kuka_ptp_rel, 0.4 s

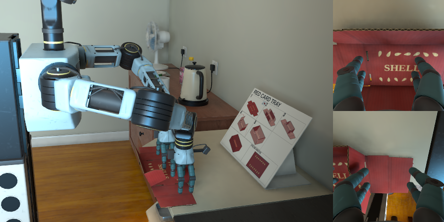R joints 90 43 -114 104 -95 64 -27, 448 -162 56, 0 6 -100, -2 -100 -6, 84, tips 18 -49 131, 19 51 131, -19 50 131, -19 -51 131. L joints 92 19 -120 93 -90 61 -19, 447 59 36, 0 1 -100, -3 -100 -2, 109, tips 18 63 131, 19 -62 132, -19 -62 133, -19 62 133. Torso joints 673. Base. Camera 121 -1181 658, 24 92 -31, 97 -25 3

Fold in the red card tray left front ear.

R: PTP_REL {A1 2.87, A2 -8.79, A3 3.74, A4 -0.94, A5 3.66, A6 5.47, A7 7.00}
R: GRIP(68.4)
R: SET_thumb({thumb_x 0.0, thumb_y 4.1, thumb_z 0.2})
R: SET_index({index_x 0.0, index_y -2.4, index_z 0.5})
R: SET_middle({middle_x 0.0, middle_y -3.4, middle_z 0.3})
R: SET_ring({ring_x 0.0, ring_y 1.9, ring_z 0.5})
L: PTP_REL {A1 6.56, A2 11.19, A3 1.27, A4 13.39, A5 2.34, A6 3.81, A7 0.07}
L: GRIP(111.7)
L: SET_thumb({thumb_x 0.1, thumb_y 2.5, thumb_z -0.2})
L: SET_index({index_x 0.0, index_y -3.7, index_z -1.6})
L: SET_middle({middle_x 0.0, middle_y -5.2, middle_z -1.7})
L: SET_ring({ring_x 0.0, ring_y 5.2, ring_z -1.7})
